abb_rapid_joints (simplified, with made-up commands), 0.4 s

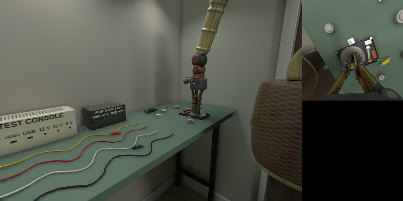R joints -2 14 47 101 2 18 109, 472 17 862, 0 1 -100, 94 -33 0, 8. Torso joints 302. Camera 52 771 1083, 72 -67 -19, -68 -73 -2
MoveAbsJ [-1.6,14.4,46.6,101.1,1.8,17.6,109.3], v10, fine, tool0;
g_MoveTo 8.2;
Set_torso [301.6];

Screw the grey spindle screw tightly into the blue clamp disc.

MoveAbsJ [-1.4,15.0,46.1,100.8,0.4,17.7,159.0], v20, fine, tool0;
g_MoveTo 14.4;
